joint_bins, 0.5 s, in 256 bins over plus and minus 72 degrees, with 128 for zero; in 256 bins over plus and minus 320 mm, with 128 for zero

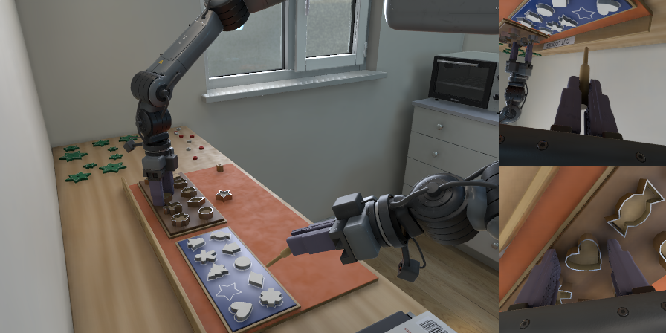R joints 71 42 -115 57 -50 7 -28, 518 -428 39, 0 1 -100, -65 -76 0, 55. L joints 63 53 -120 110 19 -8 60, 449 88 167, 51 -72 -47, 82 57 1, 11. Torso joints 768. Base. Camera 744 485 499, -44 -81 -39, -88 48 -3

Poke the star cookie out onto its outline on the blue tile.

132 133 129 137 124 125 131 149 128 128 128 128 128 128 128 0 128 128 128 128
